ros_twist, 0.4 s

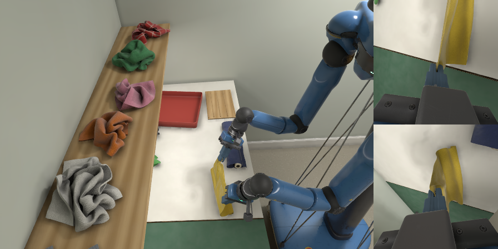R 557 -27 895, 47 34 -82, -87 0 -50, 2. L 559 188 895, 48 -28 -83, -87 0 -50, 2. Base. Camera 630 775 1855, 6 -73 -68, -100 -1 -8

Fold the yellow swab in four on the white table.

right_twist: {linear: {x: 0.000, y: 0.000, z: 0.014}, angular: {x: 0.00, y: 0.00, z: 0.00}}
right_gripper: {position: 0.000}
left_twist: {linear: {x: 0.000, y: 0.000, z: 0.017}, angular: {x: 0.00, y: 0.00, z: 0.00}}
left_gripper: {position: 0.000}
cmd_vel: {linear: {x: 0.000, y: 0.000}, angular: {z: 0.000}}
